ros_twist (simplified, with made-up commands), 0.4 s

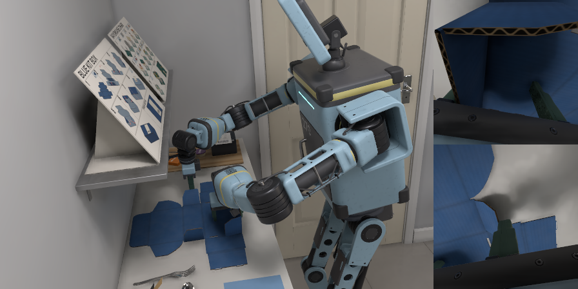R 521 -162 931, 1 -10 -100, 0 -100 10, 0. L 401 11 887, 0 -34 -94, 100 0 -1, 83. Base. Camera 456 1231 1759, -3 -90 -43, -99 9 -11

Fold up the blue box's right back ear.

right_twist: {linear: {x: 0.000, y: 0.098, z: 0.009}, angular: {x: 0.42, y: 0.01, z: 0.01}}
right_gripper: {position: 0.000}
left_twist: {linear: {x: 0.000, y: 0.000, z: 0.000}, angular: {x: 0.00, y: 0.00, z: 0.00}}
left_gripper: {position: 0.084}
cmd_vel: {linear: {x: 0.000, y: 0.000}, angular: {z: 0.000}}
